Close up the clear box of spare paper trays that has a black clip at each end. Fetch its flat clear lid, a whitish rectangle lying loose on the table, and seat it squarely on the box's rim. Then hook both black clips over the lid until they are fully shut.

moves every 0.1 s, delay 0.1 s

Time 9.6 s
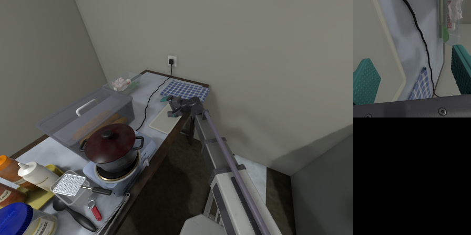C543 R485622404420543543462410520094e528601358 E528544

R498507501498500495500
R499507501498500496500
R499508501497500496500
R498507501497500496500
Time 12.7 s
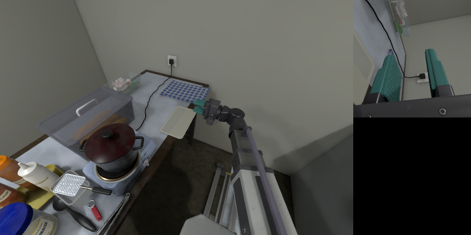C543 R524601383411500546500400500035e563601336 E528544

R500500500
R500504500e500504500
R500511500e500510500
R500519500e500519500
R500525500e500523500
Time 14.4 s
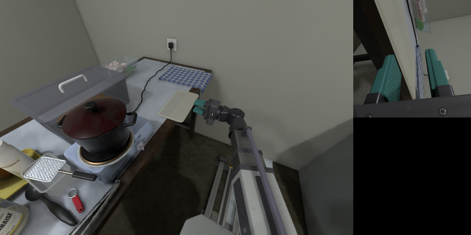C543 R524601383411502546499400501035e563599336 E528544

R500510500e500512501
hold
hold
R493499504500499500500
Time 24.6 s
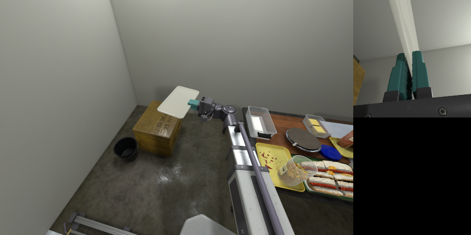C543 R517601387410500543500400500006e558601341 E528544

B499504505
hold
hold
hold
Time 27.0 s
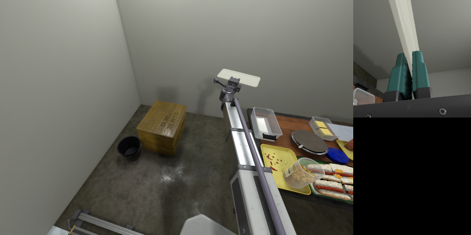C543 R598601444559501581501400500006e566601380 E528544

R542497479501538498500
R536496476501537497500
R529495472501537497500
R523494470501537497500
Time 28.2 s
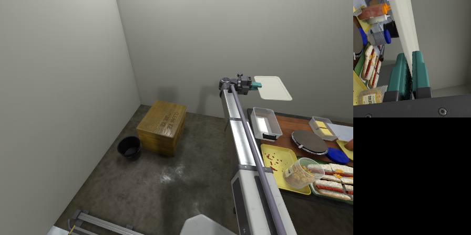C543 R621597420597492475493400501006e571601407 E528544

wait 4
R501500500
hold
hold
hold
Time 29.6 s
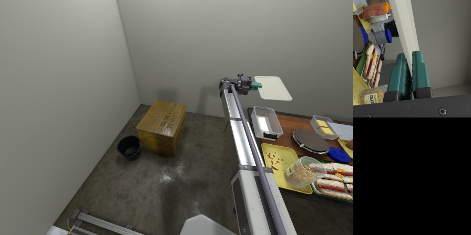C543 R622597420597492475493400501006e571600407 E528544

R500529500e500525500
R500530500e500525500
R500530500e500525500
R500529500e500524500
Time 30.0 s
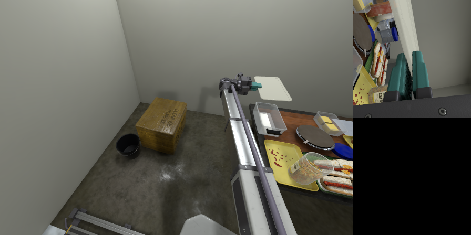C543 R622598420597494475494400501006e571599407 E528544

R500528500e500524500
R500527500e500524500
R500528500e500525500
R500528500e500524500
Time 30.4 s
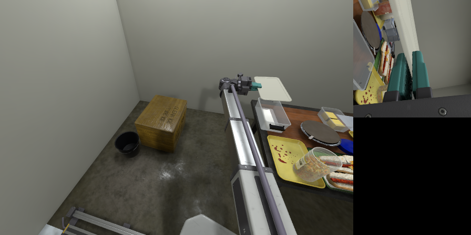C543 R622598420597494475494400501006e571599407 E528544

R500527500e500525500
R500526500e500525500
R500527500e500525500
R500528500e500524500
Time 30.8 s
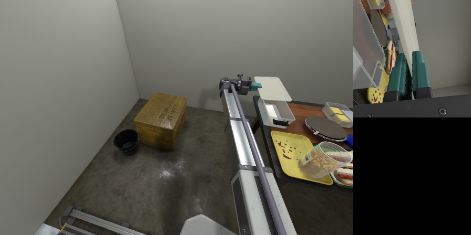C543 R622598420597494475494400501006e571599407 E528544

R500528500e500524500
R500527500e500524500
R500526500e500524500
R500527500e500525500
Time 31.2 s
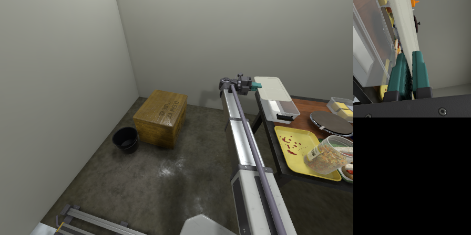C543 R622598420597494475494400501006e571599407 E528544

R500525500e500524500
R500521500e500524500
R500514500e500518500
R500507500e500509500
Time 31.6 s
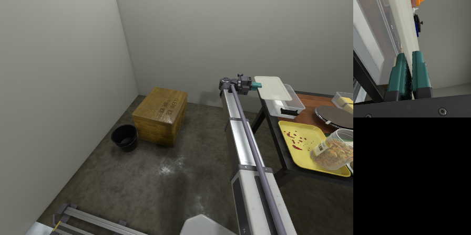C543 R622597420597492475493400501006e571601407 E528544

hold
hold
R502500499
R513502496500500501500
R525504493500500502500
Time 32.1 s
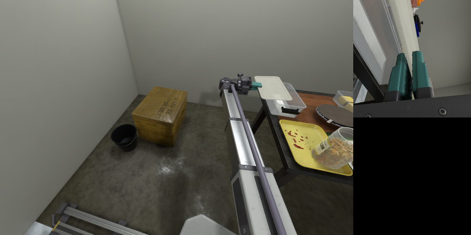C543 R622597420597493475493400501006e572601407 E528544

R534506491501500503500
R533506492501500503500
R522506494501500503500
R509505498500500503500
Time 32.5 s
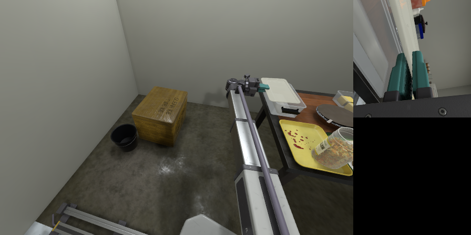C543 R635599417597497475497400500006e583601404 E528544

R500505499500500503500
R499504500501500502500
hold
R500501500
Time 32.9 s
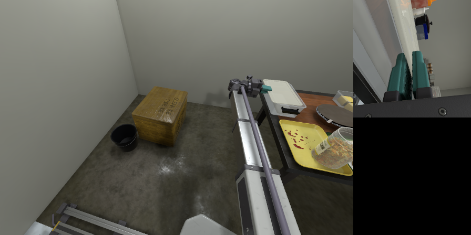C543 R635601416597500475500400500006e583601404 E528544

hold
R500500500500500500500
hold
R500500500500500500510
R500500500500500500508
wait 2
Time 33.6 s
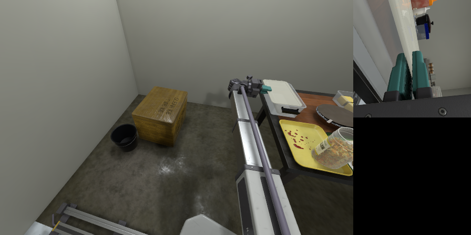C543 R635601416597501475501400500010e583601404 E528544

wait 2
R499500501
R496499501
R493498502500500499500
R491498502
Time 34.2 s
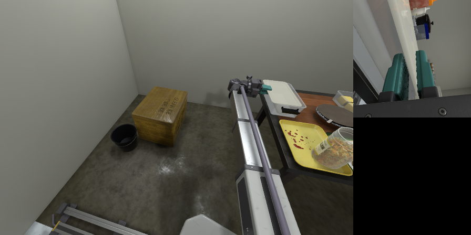C543 R635601416597501475500400500014e583601404 E528544

R493498502500500499500
R496499501
hold
R500500500500500500486
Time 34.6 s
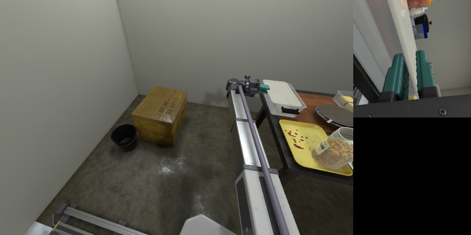C543 R632600417597499475499400500014e580601404 E528544

hold
hold
hold
hold
hold
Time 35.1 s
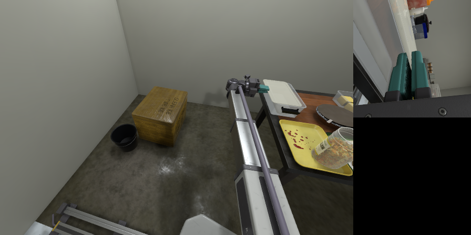C543 R632600417597499475499400500004e580601404 E528544

hold
R502497499499500498500
R505495497499500497500
R510495496
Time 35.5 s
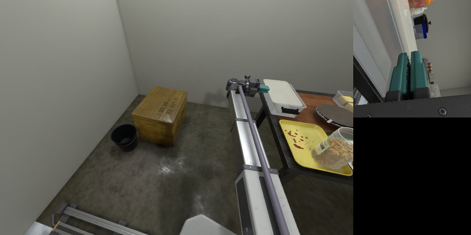C543 R633600417597498475498400500003e580601404 E528544

R513498496
R510502497500500501500
R505504498500500502511
R501504499500499502500
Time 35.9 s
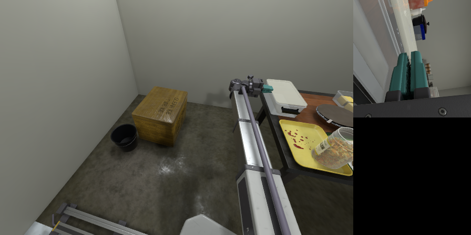C543 R637600415597498475498400500003e584601403 E528544

R501502500
R501501500500500500500
hold
R500500500
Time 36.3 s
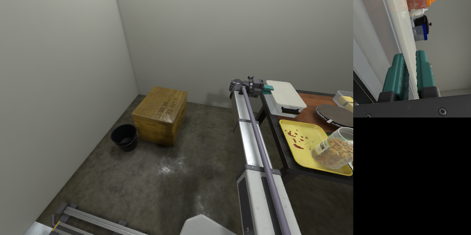C543 R637600415597499476499400500014e584601403 E528544

R499500500
R495502502501500501500
R492505503501501503500
R494508502501501504500
R499509500501501505500
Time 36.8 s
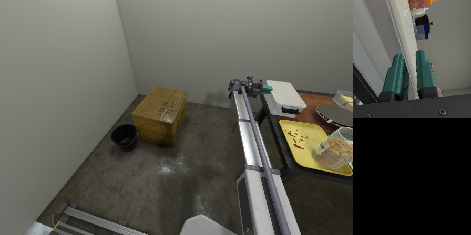C543 R635601416597501475500400499014e583601403 E528544

R503506499
R506504499501500502500
R506501498
R503500499500500500500
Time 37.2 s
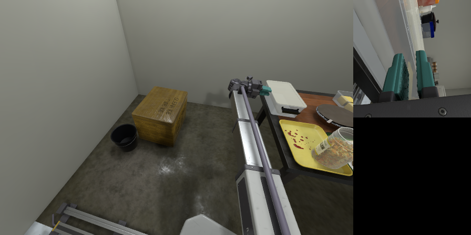C543 R636603416597506475505400498014e584601403 E528544

R494498501499500499500
R486497504499500498500
R488497503
hold
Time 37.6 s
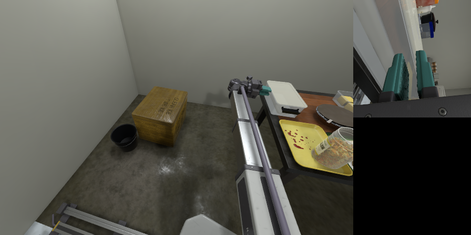C543 R634603416597504475504400499014e582601404 E528544

R499500500
hold
hold
hold
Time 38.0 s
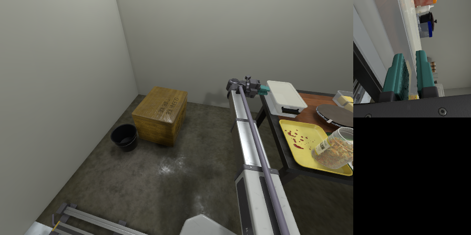C543 R633603416597504474504400499014e581601404 E528544

R502500509505496499540
R504500518510492498540
R505500523513490497540
R505499523513490497540
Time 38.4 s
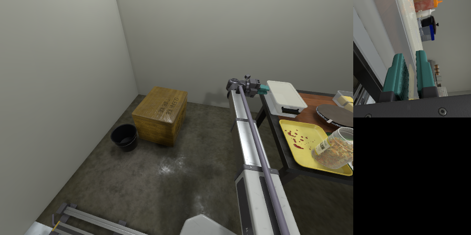C543 R634603420598504479502400493016e581601405 E528544

R505498522512490497540
R506497522512490497540
R506496522513490497540
R506496523513490497540
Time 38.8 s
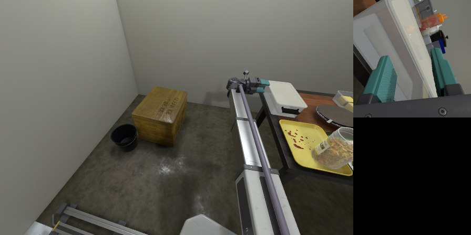C543 R636602430600502495501403474056e583601408 E528544

R506495522513490497533
R507495523511491497500
R512496525508494498500
R517498528503497499500
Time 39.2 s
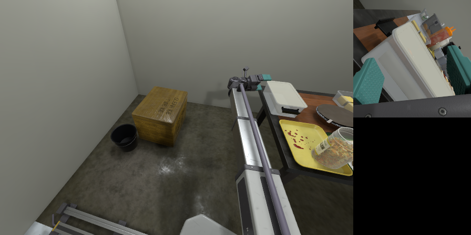C543 R638600437600499506501408460088e584601410 E528544

R522500523
R523500514
R524500504
R524500498
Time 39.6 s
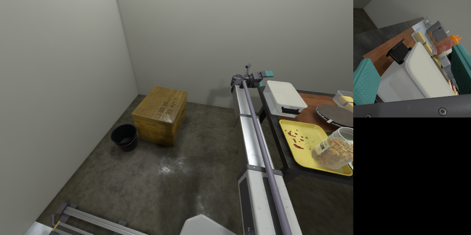C543 R646600446600498508501410457094e591601418 E528544

R525500495
R522499495
R514495498500500497500
R505491501501500494500
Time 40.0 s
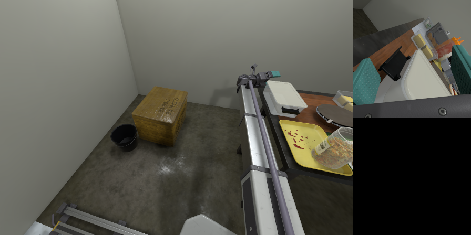C543 R655600445600498508501409458094e600601417 E528544

R498488503501500493500
R497487503501500492500
R497486502500500492500
R497486500500500492500
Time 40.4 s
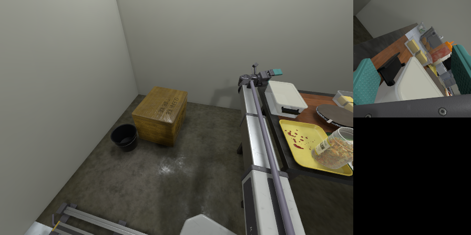C543 R656596445599490508494410457094e601601417 E528544

R496488497501500493500
R496490495501500494500
R497492494500500495500
R498493494500500496500
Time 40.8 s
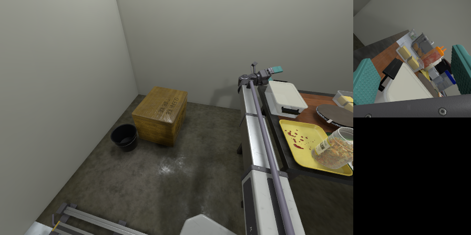C543 R655591445598480508486411456094e600601417 E528544

R498496496
R498498498
R495502502500500501500
R489505505500500503500
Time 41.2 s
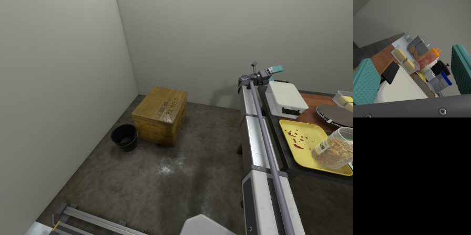C543 R654589443597477508482412456094e600601415 E528544

R472506508500500503500
R460504507500500502500
R467502505
hold
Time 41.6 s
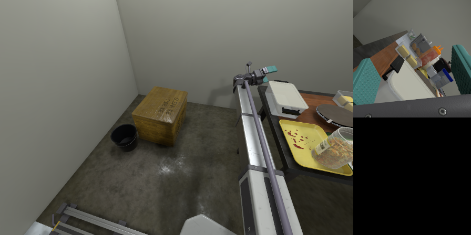C543 R644591446598480508485411456094e591601417 E528544

hold
R500501500500500500500
hold
R498500492
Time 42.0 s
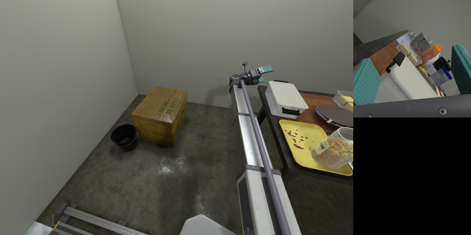C543 R641591446598480508486411456094e588601418 E528544

R495500479
R492500467
R491500463
R491503461497503501500
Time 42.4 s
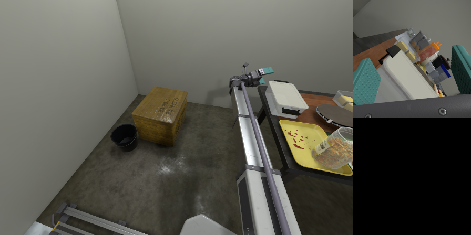C543 R639591439598481508486411456094e586601411 E528544

R489507459493507504500
R487510457489511506500
R487511457488512506500
R488511457488513507500
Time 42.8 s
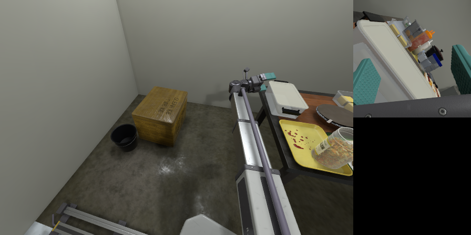C543 R635593423599485502487408464094e582601398 E528544

R488510457488513507500
R488510457488513507500
R488509457488513507500
R489508457488513507500
